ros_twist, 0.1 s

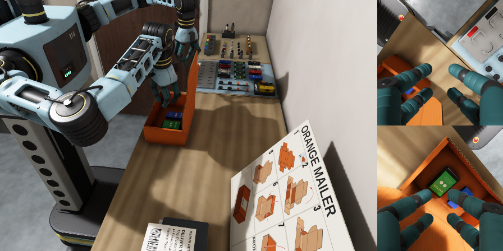R 443 -38 164, 2 8 -100, -69 72 4, 18, tips 19 -17 131, 19 17 131, -19 17 131, -19 -17 130. L 471 239 174, 0 -1 -100, 75 67 -1, 20, tips 18 18 131, 19 -18 131, -19 -18 131, -19 18 131. Base. Camera 608 -689 634, -10 74 -66, 99 14 0

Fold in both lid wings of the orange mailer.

right_twist: {linear: {x: 0.021, y: -0.093, z: 0.070}, angular: {x: 0.07, y: -0.04, z: 0.68}}
right_gripper: {position: 0.019}
right_thumb: {thumb_x: 0.000, thumb_y: 0.000, thumb_z: 0.000}
right_index: {index_x: 0.000, index_y: 0.000, index_z: 0.000}
right_middle: {middle_x: 0.000, middle_y: 0.000, middle_z: 0.000}
right_ring: {ring_x: 0.000, ring_y: 0.000, ring_z: 0.000}
left_twist: {linear: {x: 0.045, y: -0.062, z: 0.073}, angular: {x: -0.13, y: 0.06, z: -0.61}}
left_gripper: {position: 0.020}
left_thumb: {thumb_x: 0.000, thumb_y: 0.000, thumb_z: 0.000}
left_index: {index_x: 0.000, index_y: 0.000, index_z: 0.000}
left_middle: {middle_x: 0.000, middle_y: 0.000, middle_z: 0.000}
left_ring: {ring_x: 0.000, ring_y: 0.000, ring_z: 0.000}
cmd_vel: {linear: {x: 0.000, y: 0.000}, angular: {z: 0.00}}
